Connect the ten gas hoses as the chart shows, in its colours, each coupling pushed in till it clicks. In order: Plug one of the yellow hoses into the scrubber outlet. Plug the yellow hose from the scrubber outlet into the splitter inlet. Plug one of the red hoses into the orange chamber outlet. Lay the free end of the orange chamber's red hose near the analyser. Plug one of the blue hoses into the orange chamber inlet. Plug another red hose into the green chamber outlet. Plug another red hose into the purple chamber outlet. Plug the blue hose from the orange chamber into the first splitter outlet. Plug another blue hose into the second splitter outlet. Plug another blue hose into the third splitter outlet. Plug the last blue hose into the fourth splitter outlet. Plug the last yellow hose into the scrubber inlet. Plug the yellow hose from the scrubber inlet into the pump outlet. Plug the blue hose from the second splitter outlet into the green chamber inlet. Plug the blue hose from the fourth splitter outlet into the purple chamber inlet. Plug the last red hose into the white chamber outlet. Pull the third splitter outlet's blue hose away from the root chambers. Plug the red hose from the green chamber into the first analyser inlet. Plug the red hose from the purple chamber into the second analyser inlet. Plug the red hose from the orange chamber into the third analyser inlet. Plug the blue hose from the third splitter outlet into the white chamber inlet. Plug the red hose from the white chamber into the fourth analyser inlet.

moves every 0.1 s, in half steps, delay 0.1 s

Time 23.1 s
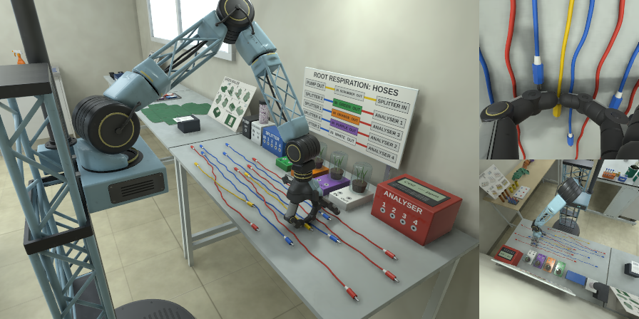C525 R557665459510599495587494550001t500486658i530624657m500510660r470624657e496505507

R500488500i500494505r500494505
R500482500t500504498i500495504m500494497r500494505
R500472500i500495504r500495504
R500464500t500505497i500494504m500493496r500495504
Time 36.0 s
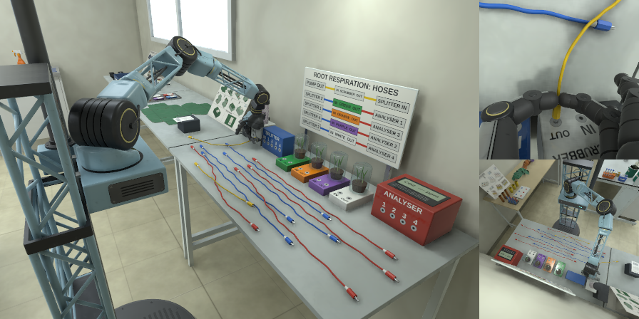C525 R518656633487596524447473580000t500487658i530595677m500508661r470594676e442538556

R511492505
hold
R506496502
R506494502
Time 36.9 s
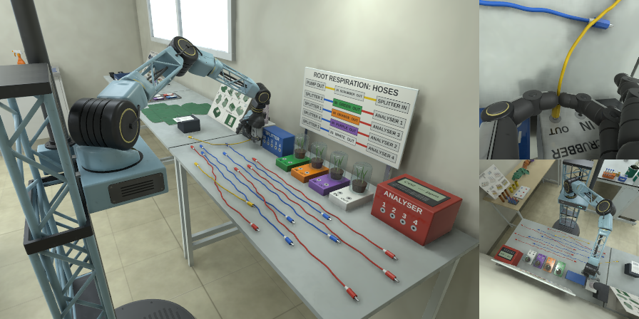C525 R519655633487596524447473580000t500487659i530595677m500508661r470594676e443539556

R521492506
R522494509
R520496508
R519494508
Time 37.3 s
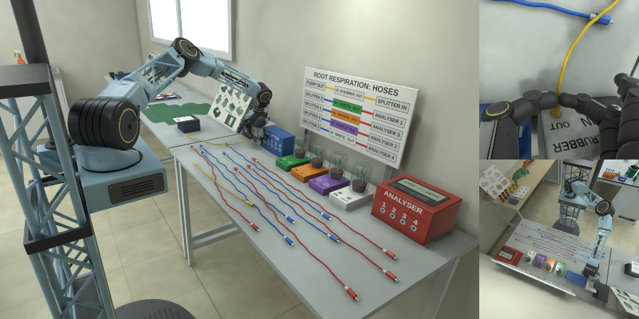C525 R520655634487596524446473580000t500487659i530595677m500508661r470594676e444540556

hold
hold
R510496502
R503498499t500513492
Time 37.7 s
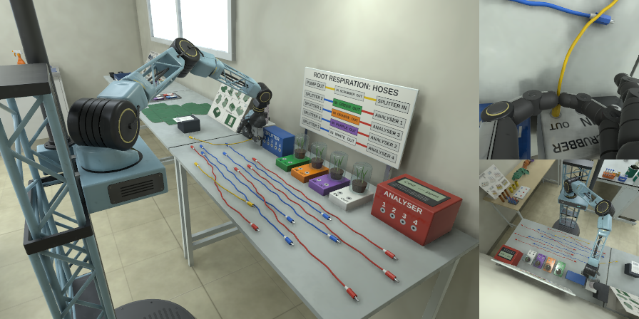C525 R520655634487596524446473580000t500487659i530595677m500508661r470594676e444540556

R501500498500500500500t500508494i500508496m500487491r500508497
Rt500499497i500520488m500500496r500515493
Rt500492499i500521487m500510499r500525484
Rt500491500i500516489m500511500r500516489
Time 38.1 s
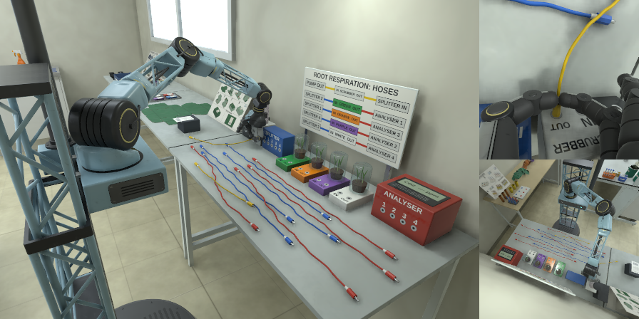C525 R520655633487596524446473580001t500486658i530607670m500510660r470605671e444539556

R499498502t500492501i500513490m500511501r500512491
Rt500496500i500509492m500505500r500510491
Rm500501500r500510492
Ri500503498
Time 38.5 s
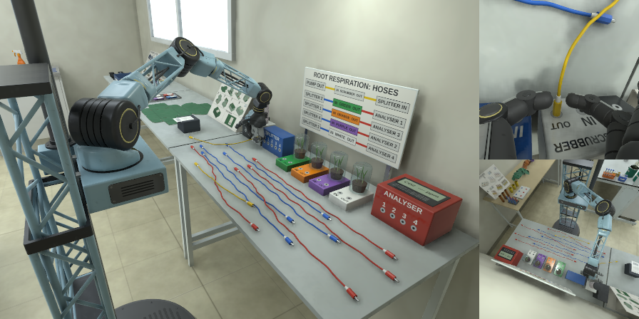C525 R520655634487596525446473580019t500478658i530623658m500521660r470622658e444539556

R501500498r500501499
Rt500500501r500497502
Rr500498502
hold
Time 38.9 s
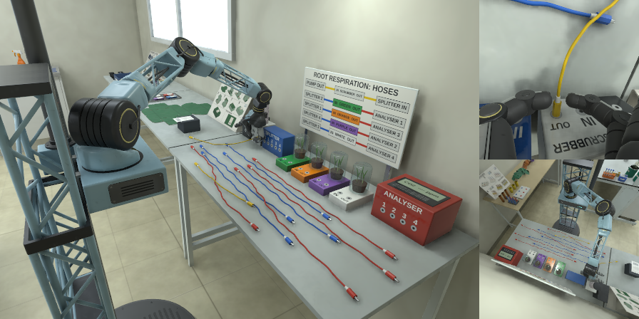C525 R520655634487596524446473580019t500478658i530625657m500520660r470625656e444539556

R501496498
R500480494r500499501
R497460486
R483446478500496500500
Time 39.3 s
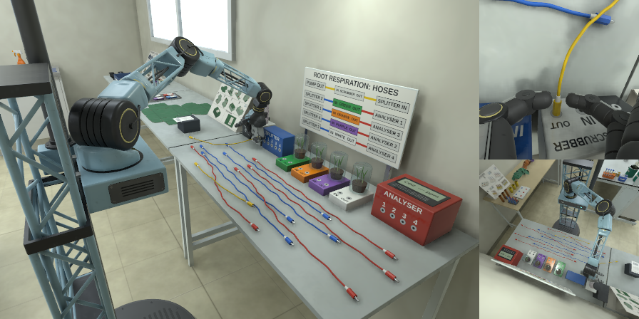C525 R520653633487596525446472580019t500478658i530625657m500520660r470625657e443536555

R466444473498490499500
R435460474496474498500
R404478476494456498500t500498500m500502500
R386492484495444496500
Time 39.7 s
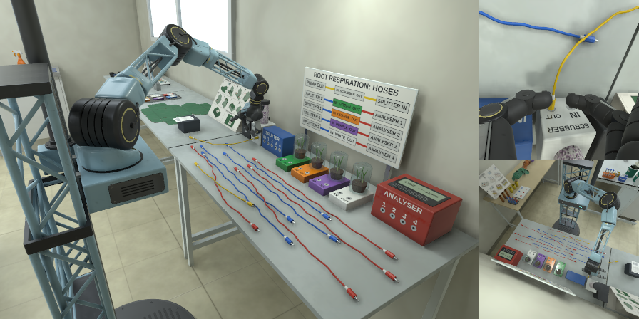C525 R510643628485596522436473572019t500478658i530625657m500520660r470625657e433524553

R382494493497440497500
R387496508498438495500
R395498524500438496500
R402500540500438494500
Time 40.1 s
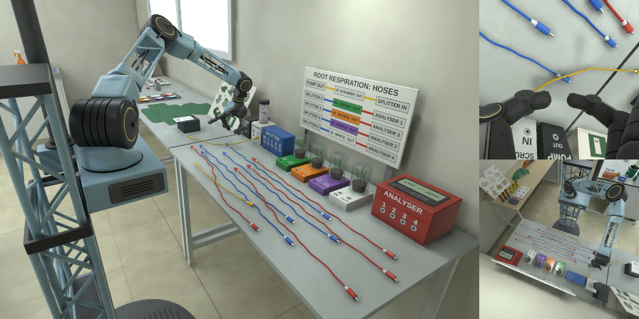C525 R486642627481597514410477538023t500476658i530625657m500522660r470625657e420519553

R411500550503438493500
R417500555506438491500
R421500557506438491500
R420500558507440492500
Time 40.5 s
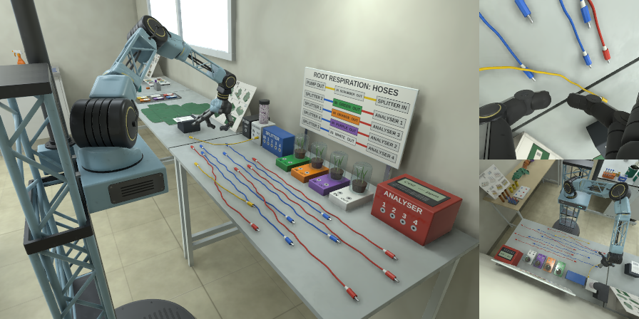C525 R468642638482598508402482493023t500476658i530625657m500522660r470625657e412522554

R421498557507440492500
R420500554507440492500
R418504553507438492500
R420514549506440491500
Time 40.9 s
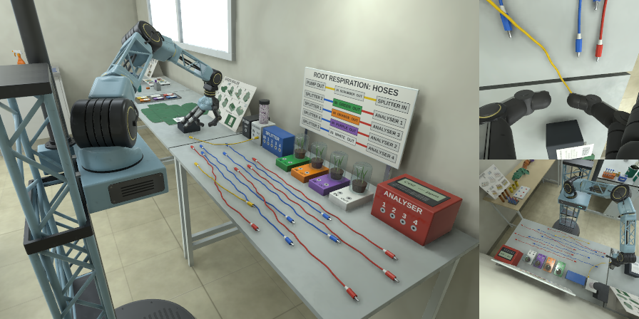C525 R451642650485599505414489450023t500476658i530625657m500522660r470625657e406527556

R421526541503440493500
R423538531502444494500
R435546523500452494500
R460548514502472496500
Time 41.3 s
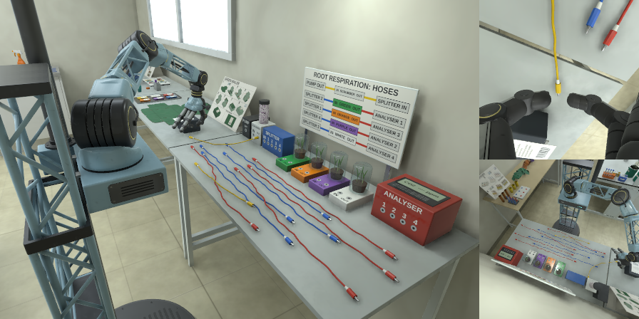C525 R434648658489599501443494418023t500476658i530625657m500522660r470625657e401537558

R483546506e503530510
R500528500e511510504
Re506498500
R500496500500500500500
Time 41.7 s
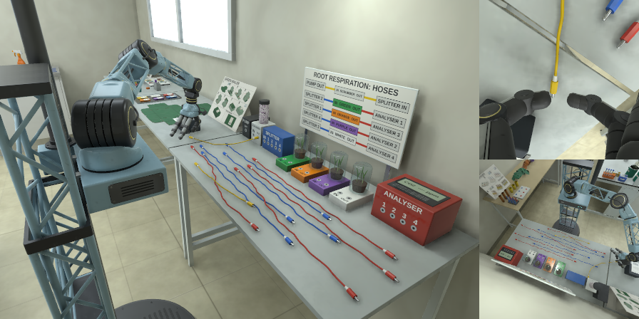C525 R431656659490599500449495414023t500476658i530625657m500522660r470625657e402541559

hold
hold
hold
hold
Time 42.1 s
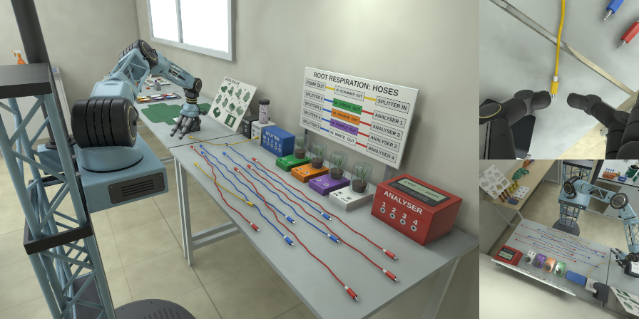C525 R431656659490599500449495414023t500476658i530625657m500522660r470625657e402541559

R501498498
hold
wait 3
R503502499500502500500
R505506498500504500500
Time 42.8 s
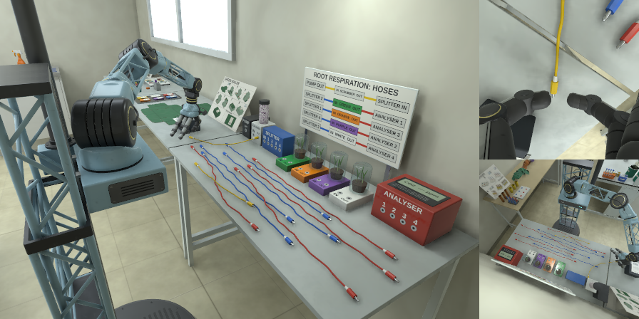C525 R431656659490599500449495414023t500476658i530625657m500522660r470625657e402541559

R508508497502504501500
R508508497502504501500
R506508496500504500500
R506510496500504500500
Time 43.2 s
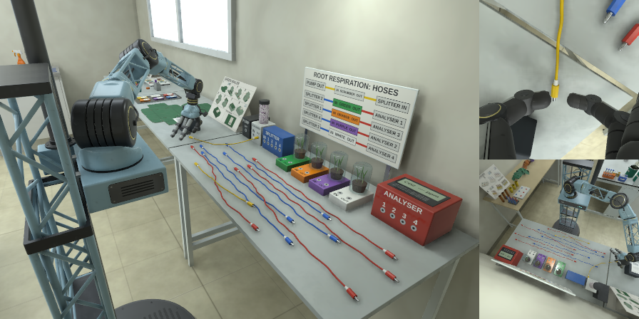C525 R432658659490599501447495416023t500476658i530625657m500522660r470625657e402541560

R508508497500504500500
R508508497500504500500
R508508497500504500500
R506510496500504500500
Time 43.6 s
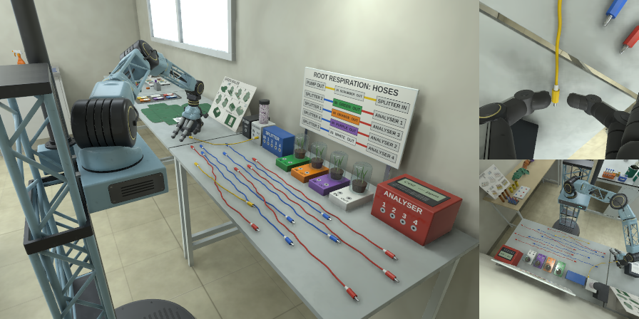C525 R434660658490599501444495417023t500476658i530625657m500522660r470625657e403542560

R505508498
R505508498500502500500
R503510499
R501510498
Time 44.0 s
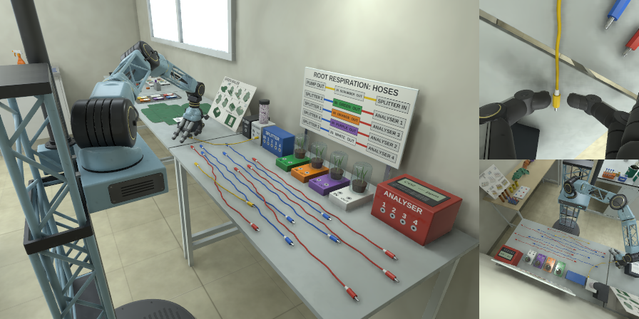C525 R435662658490599501443495418023t500476658i530625657m500522660r470625657e403543560

R500508500
R500508500
R501508498
R501506498
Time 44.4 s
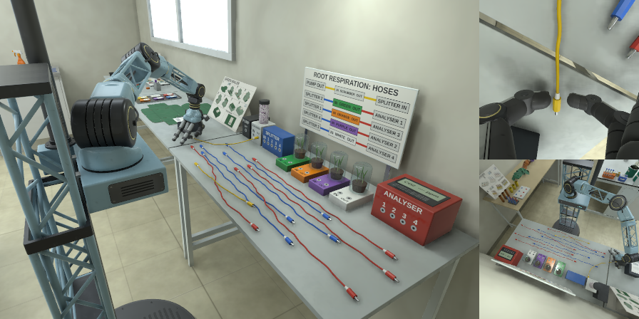C525 R435664658490599501443495418023t500476658i530625657m500522660r470625657e403545560

R500504500
R500504500
R500506500
R501506498
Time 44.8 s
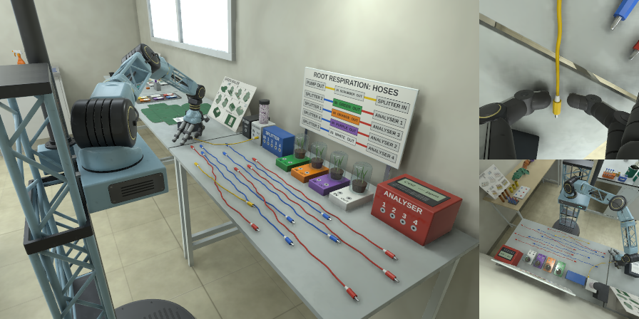C525 R435665658490599501443495418023t500476658i530625657m500522660r470625657e403545560

R501506498
R500504500
R500498500
hold
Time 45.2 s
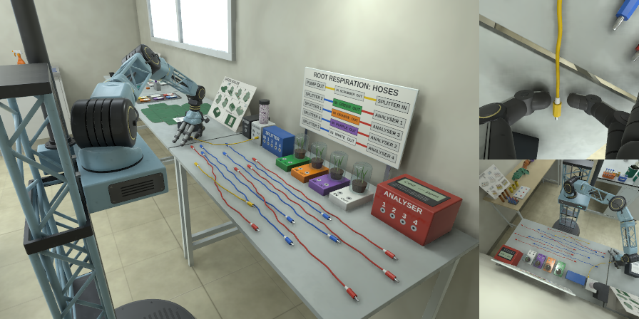C525 R435666658490599501443495418023t500476658i530625657m500522660r470625657e403546561

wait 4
R501500498
Rt500503500m500498500
Rt500506500m500495500
hold
Rm500495500
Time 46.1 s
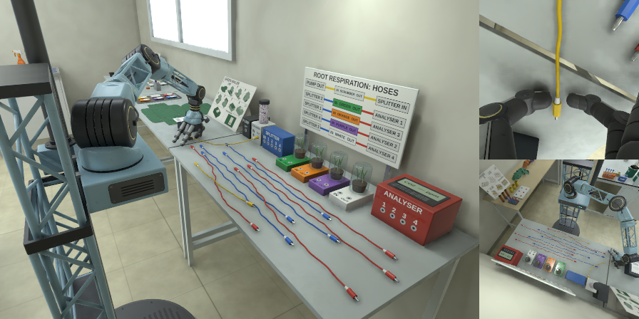C525 R435666658490599501443495418017t500479658i530625657m500519660r470625657e403546561

Rt500503500m500495500
Rt500503500m500495500
Rt500503500m500495500
Rt500504500m500495500
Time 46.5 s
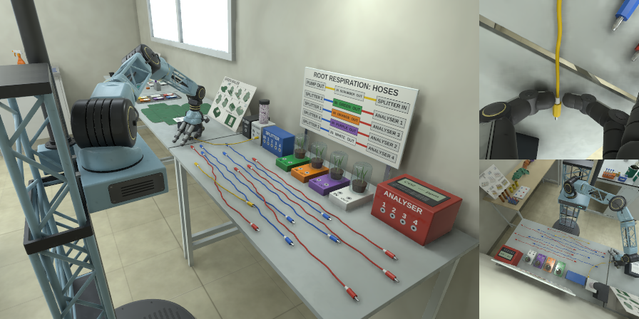C525 R435666658490599501443495418007t500483658i530625657m500513660r470625657e403546561

Rt500504500m500495500
Rt500500499m500498500
Rt500503498i500498501m500494497r500498501
Ri500497503r500497503
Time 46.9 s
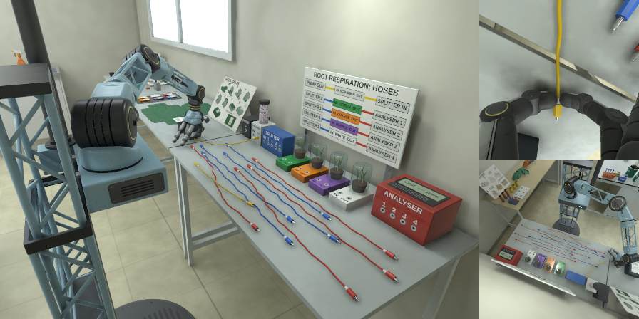C525 R435665658490599501443495418003t500485658i530625657m500510661r470625657e403546561

Rt500504498i500497503r500495504
R500496500i500494505r500494505
R500492500i500497502r500497502
R500486500r500502498
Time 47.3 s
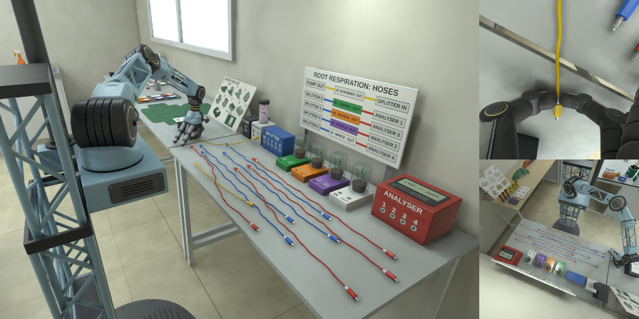C525 R435665658490599501443495418001t500485658i530618663m500510660r470616665e403545560

R501482498i500503497
R501470498
R501462498
R500472500
